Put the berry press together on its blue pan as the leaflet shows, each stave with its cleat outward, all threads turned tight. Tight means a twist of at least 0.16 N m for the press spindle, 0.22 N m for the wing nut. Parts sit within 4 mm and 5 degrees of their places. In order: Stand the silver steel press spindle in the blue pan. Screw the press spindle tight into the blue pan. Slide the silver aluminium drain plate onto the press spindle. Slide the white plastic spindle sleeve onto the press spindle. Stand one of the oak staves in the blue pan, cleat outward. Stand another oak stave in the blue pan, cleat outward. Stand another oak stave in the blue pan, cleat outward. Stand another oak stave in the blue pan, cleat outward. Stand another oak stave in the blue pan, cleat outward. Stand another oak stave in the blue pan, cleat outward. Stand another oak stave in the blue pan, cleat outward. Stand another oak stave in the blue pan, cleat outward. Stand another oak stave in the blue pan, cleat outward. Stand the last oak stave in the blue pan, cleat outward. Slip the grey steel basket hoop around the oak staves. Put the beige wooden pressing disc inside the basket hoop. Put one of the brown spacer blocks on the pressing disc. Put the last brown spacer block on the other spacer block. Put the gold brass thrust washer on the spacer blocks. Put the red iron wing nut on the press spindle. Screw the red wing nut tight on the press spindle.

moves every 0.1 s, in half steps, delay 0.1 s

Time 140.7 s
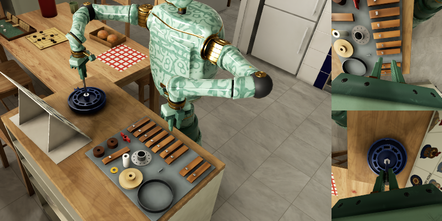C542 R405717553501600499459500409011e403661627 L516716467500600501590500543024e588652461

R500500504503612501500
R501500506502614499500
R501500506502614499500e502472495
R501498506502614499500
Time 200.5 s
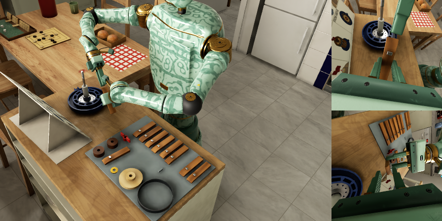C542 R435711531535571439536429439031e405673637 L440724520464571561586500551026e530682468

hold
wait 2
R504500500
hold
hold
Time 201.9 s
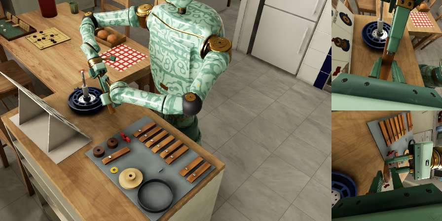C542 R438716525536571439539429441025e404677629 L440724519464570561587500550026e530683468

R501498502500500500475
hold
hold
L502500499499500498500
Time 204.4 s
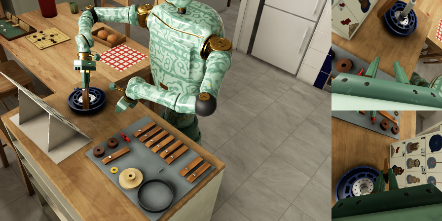C542 R411716532501582442458448426011e404670636 L454729511459584536543483589039e542677462

R469494514510536489500 L521516493498476486500
R472494517510536489500 L521514493497474488500e503488497
R474494520511536491500 L521514493497474488500e501490497
R475496522510536489500 L522514495499476487500
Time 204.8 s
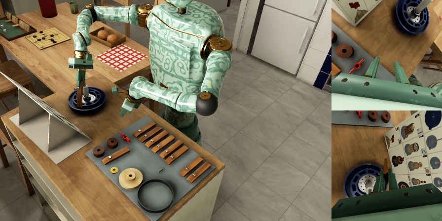C542 R405715535494586450436458436011e404668635 L459732510462588527524482595039e543676461

R476496524509534490500 L522514495498476486500
R479496527510534489500 L522514495498476486500
R483494530511536491500 L522514495499474487500
R483494531510536489500 L522514495499474487500
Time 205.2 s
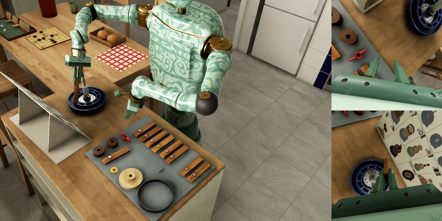C542 R400715540489590458418468452011e404666635 L463735508466592519505481598039e543675461

R483494531510536489500 L524514494498476486500
R484496533510536489500 L524514494498476486500
R484496533510536489500 L522514495498474486497
R484494533510534489500e502478504 L522512495497474488500
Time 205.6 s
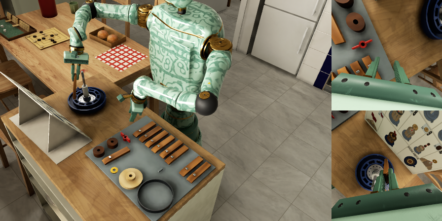C542 R396714546487594468406478473011e404663636 L468739507472595513485483597039e543675461

R484494533510534489500e502478504 L522512495497476488500
R484494533511536491500e501486502 L524514494498476486500
R486496532510536489500e501490502 L524516496498474486500
R485496531510534489500 L524512494499474487500
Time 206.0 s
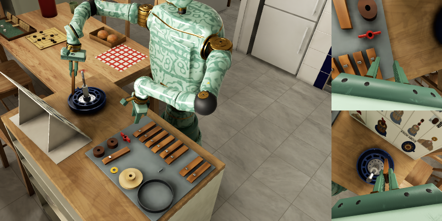C542 R393713553487597479401486497011e404660637 L472742506480598507466487593036e542676462

R486496532510536489500 L524512494499476487500
R487496530510536489500 L524514496498476486500
R489498529510536489500 L523514497498474486500
R490502526510534489500 L523514497498474486500
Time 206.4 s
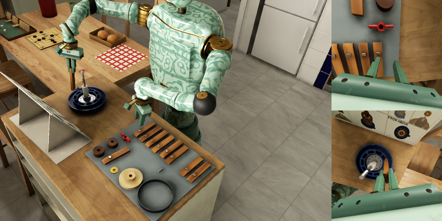C542 R390713559491599489403494522011e405657638 L477744505488599503448492585036e542676462

R493506523510534489500 L524512496499476487500
R498516514510534489500 L523512497497478488500
R502524505509532491500 L520510496498480490500
R514530496506522495500 L514508498499484492500
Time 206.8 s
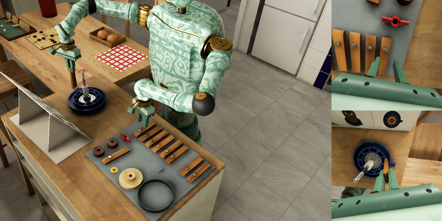C542 R388715563498600498411499545011e404656636 L481747504497600500434498575036e541677462

R523528488503510497500 L510504498499488494500
R519518489
R509504496
hold
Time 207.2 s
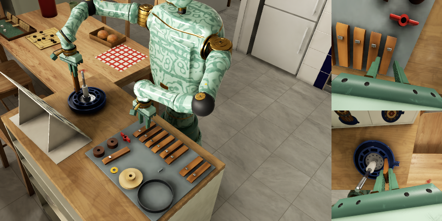C542 R391720562500600500414500552011e404658633 L483748503501600499429501570036e540678463

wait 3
R500498500
hold
hold
R502500499 L500502500
R501502497 L501508502
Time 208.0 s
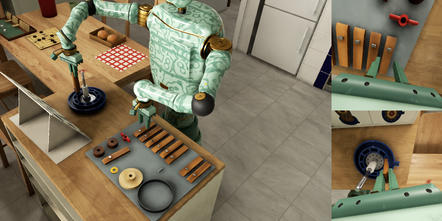C542 R391720562500600500414500552011e404658633 L483748503501600499429501570036e540678463

R499504498 L501510502500502500500
R500506500501500502500 L501512502501502502500
R500506500 L501512502501502502500
R502508499 L503510501
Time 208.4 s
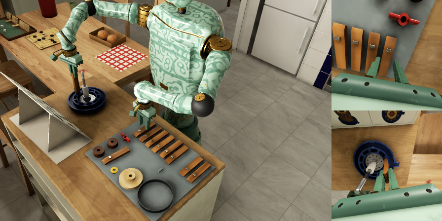C542 R391721561499600500414499551011e404658633 L483750503500600500430500571036e540679463

R500510500 L500506500
R501512502 L500506500
R501510502 L500508500
R500510500 L502508499
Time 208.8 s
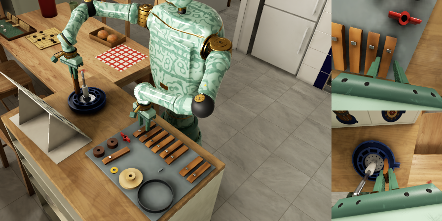C542 R391723561499600500414499552011e404659632 L483752503500600500430500571036e541680463

R500510500 L503508501
R500510500 L501508502
R500510500 L500508500
R500512500 L500506500
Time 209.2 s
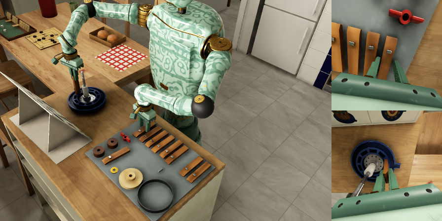C542 R391726561499600500414499551011e403660632 L483754504500600500430500571036e541681463

R500512500 L500506500
R500510500 L500506500
L500504500
R500502500
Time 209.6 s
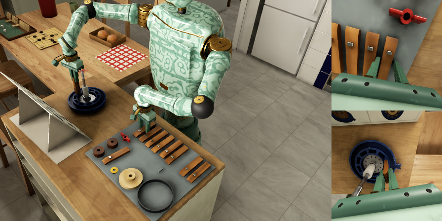C542 R391728561499600500414499551011e403661632 L483755503500600500430500571036e541682464

hold
hold
R500500500
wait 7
R500500500500500500513 L501500502500500500463
hold
hold
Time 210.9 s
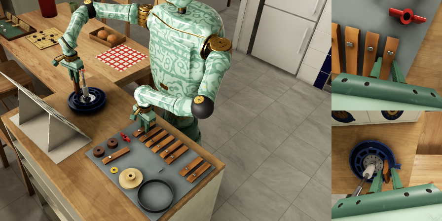C542 R391728561499600500414499552024e403661632 L483755503500600500430500571026e541682464

hold
R503494501 L500496500
R503478501 L500478500501502502500
R500460500500498500500 L496464502502506504500
R500446500499490503500 L486466504502514510500
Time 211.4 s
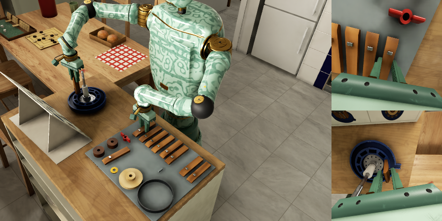C542 R391726561499600500414499552024e403660632 L483754503499600500430500572026e541681463

R500444500497480503500 L477476508503524516500
R500450500495470504500 L471480509503528523500
R499458498495464504500 L469482509504528524500
R499458498494462507500 L469484509504530524500
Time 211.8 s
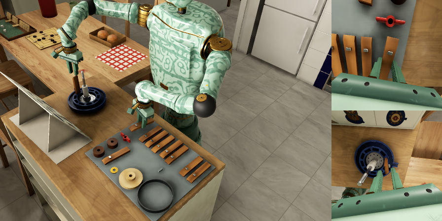C542 R391716561497600498408498540024e404657634 L479748505489599503442492581026e542679462

R501460497494462507500 L471484509504530524500
R503464497494462507500 L472482510506530524500
R506468495494460507500 L472482510506530524500
R509472491494462507500 L472482510503530523500
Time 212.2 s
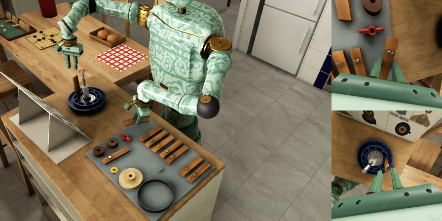C542 R391707560494600493401495514024e404655637 L472745507474596510463480591026e546680461

R513476490494462507500 L470482511503530523500
R516482486494462507500 L471480513504530524500
R521486484494462507503 L472480510504528524500
R524492480496462506500 L474482510504528524500
